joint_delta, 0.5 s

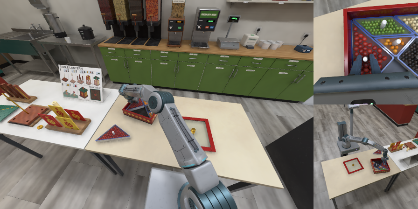R joints -31 67 30 54 -60 58 84, 656 455 907, 45 -9 -89, -21 -98 -1, 20. Torso joints 551. Base. Camera 4 164 1565, 70 12 -71, 17 -99 0

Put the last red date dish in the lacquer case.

R504481505506508508488501 B500500500
